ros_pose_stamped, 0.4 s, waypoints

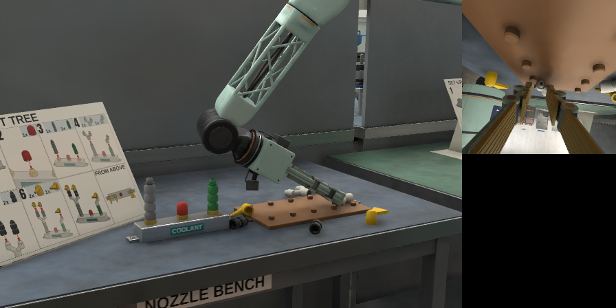R 481 525 845, -16 -85 -50, 98 -18 0, 32. Base. Camera -731 1467 1263, 86 -47 -21, -48 -88 1
pose: {position: {x: 0.4808, y: 0.5246, z: 0.8454}, orientation: {x: 0.666, y: 0.555, z: -0.384, w: 0.318}}
gripper: {position: 0.0321}
base: {forward: 0.0000, left: 0.0000, turn_left: 0.000}

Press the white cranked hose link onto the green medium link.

pose: {position: {x: 0.4793, y: 0.5163, z: 0.8405}, orientation: {x: 0.667, y: 0.556, z: -0.382, w: 0.316}}
base: {forward: 0.0000, left: 0.0001, turn_left: 0.000}
